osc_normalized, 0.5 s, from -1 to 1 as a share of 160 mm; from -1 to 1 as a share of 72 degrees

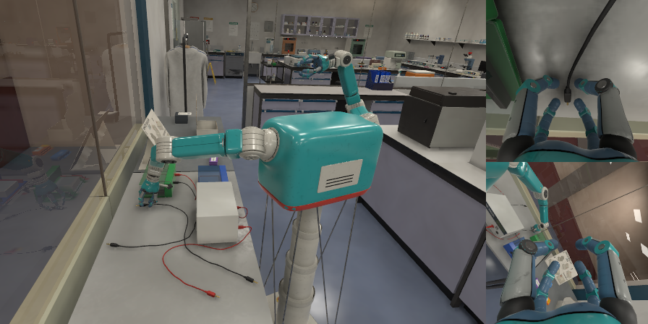R 337 -123 651, 13 97 -21, 95 -6 32, 39, tips 0 -27 123, 26 0 123, 0 26 123, -26 0 123. L 475 594 18, 5 29 -95, -81 -54 -21, 35, tips 0 24 123, 25 0 123, 0 -25 124, -25 0 123. Base. Camera -831 752 813, 81 -42 -41, -44 -90 5

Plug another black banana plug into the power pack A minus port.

[0.000, 0.000, 0.000, 0.000, 0.000, 0.000, 0.37, 0.000, 0.000, 0.000, 0.000, 0.000, 0.000, 0.000, 0.000, 0.000, 0.000, 0.000, 0.000, -0.002, 0.018, -0.011, -0.001, 0.001, 0.007, 0.73, 0.000, -0.044, -0.003, -0.032, 0.000, 0.002, 0.000, 0.042, -0.001, 0.031, 0.000, 0.000, 0.000, 0.000, 0.000]
